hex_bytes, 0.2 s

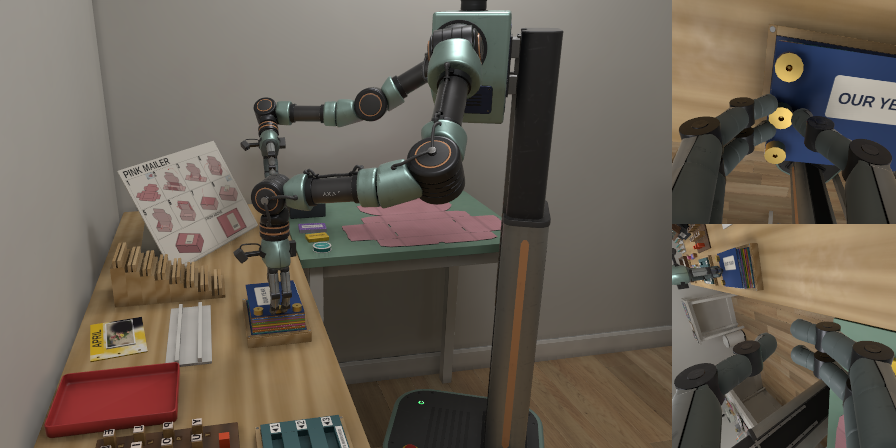R -181 452 1706, 12 63 -77, -9 78 62, 10, tips 0 -14 146, 12 13 146, -12 13 146. L -124 581 1171, 0 100 1, -29 -1 96, 11, tips 0 15 147, 12 -13 148, -12 -14 147. Base. Camera 668, 0 33 94, 100 1 0

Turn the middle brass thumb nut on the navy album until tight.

800800800800800800EBB8008008008008008008008008007F87FC8028017F0D6DFFF8007827C280085C7D68008637CD800800800
